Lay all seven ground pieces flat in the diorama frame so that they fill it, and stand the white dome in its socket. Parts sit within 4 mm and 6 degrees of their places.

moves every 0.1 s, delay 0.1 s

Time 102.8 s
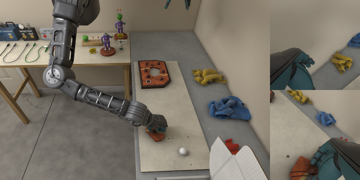C545 R522680362500600501595500530023t515528624i524567625m507565625r490540566e418619385 L553586502500600501400500505096t515512623i521394624m504394625r487393622e512562589

Rt500504500i500496500m500495500
Ri500496500m500495500
Rt500499500i500496500m500499500
Ri500496500
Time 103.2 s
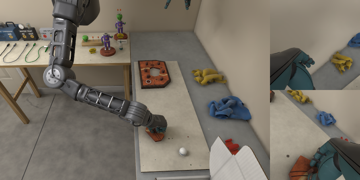C545 R522681362500600501595500530015t516531625i524562625m507560626r490540566e418619385 L553586502500600501400500505096t515512623i521394624m504394625r487393622e512562589

Ri500496500
Ri500495500
Rt500501500i500499500m500499500
Rt500507498i499499499m499496498r500500499
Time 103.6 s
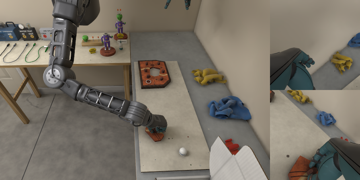C545 R522680362500600501595500530015t515529624i524557626m507560626r490540566e418619385 L553586502500600501400500505096t515512623i521394624m504394625r487393622e512562589

Rt501512497i499497498m499494497r500500497
Rt501513496i499495498m499494497
R500498500i499494498r500500497
R500490500t501511497i499493498r500500497
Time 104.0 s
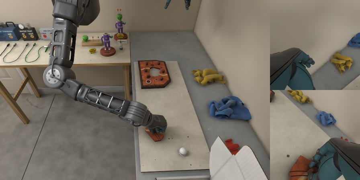C545 R522681362500600501595500530011t515532624i524558625m506557624r490540564e418619385 L553586502500600501400500505096t515512623i521394624m504394625r487393622e512562589

R500481500
R500475500t501511497r500501497
R501476500t501512496i498492497m500495498r500501497
R501484500
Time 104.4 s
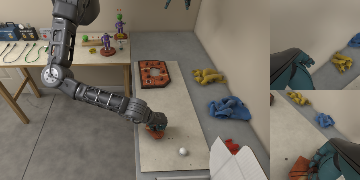C545 R522674362500600500596500530010t515533624i524558625m506557624r490541560e417617384 L553586502500600501400500505096t515512623i521394624m504394625r487393622e512562589

Rr500501497
hold
hold
R500490503
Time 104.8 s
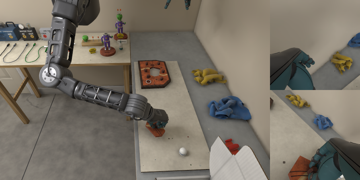C545 R522671362500600501596500530010t515533624i524557625m506556624r490542557e416616383 L553586502500600501400500505096t515512623i521394624m504394625r487393622e512562589

R500481509500501500500
R502479529500505499500
R503486551500509499500
R504494567501511499500
